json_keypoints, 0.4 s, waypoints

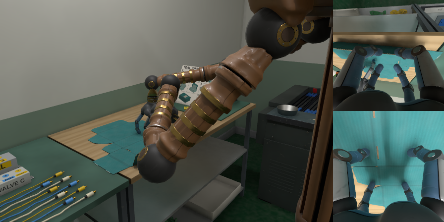R 816 -131 21, 1 0 -100, 76 65 1, 140, tips 0 -80 179, 80 0 179, 0 80 178, -79 0 179. L 601 61 121, 34 -15 -93, -60 72 -34, 55, tips 0 37 179, 37 0 179, 0 -37 179, -37 0 179. Base. Camera -147 939 642, 59 -73 -33, -78 -63 -1
{"right": {"points": [815.4, -131.1, 140.7, 754.9, -182.5, 20.2, 877.2, -78.9, 21.2], "thumb": [0.0, -80.0, 178.8], "index": [79.5, 0.4, 178.6], "middle": [-0.3, 79.9, 178.5], "ring": [-79.2, -0.5, 178.8]}, "left": {"points": [560.6, 78.9, 232.2, 578.2, 87.6, 108.1, 623.3, 33.6, 133.2], "thumb": [0.0, 37.3, 178.9], "index": [36.9, 0.0, 178.9], "middle": [0.0, -37.0, 179.0], "ring": [-36.7, 0.0, 178.9]}, "base": [0.0, 0.0, 0.000]}

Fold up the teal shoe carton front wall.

{"right": {"points": [813.1, -130.9, 124.1, 753.0, -183.8, 4.0, 873.7, -77.6, 4.3], "thumb": [0.0, -79.9, 178.9], "index": [82.2, -2.6, 179.8], "middle": [-0.3, 80.0, 178.4], "ring": [-86.4, 7.4, 179.7]}, "left": {"points": [529.1, 139.7, 220.9, 569.5, 144.7, 104.7, 599.7, 104.6, 126.4], "thumb": [0.0, 26.2, 177.5], "index": [25.4, 0.0, 177.0], "middle": [0.0, -25.4, 177.2], "ring": [-25.2, 0.0, 177.1]}, "base": [0.1, -0.2, 0.000]}
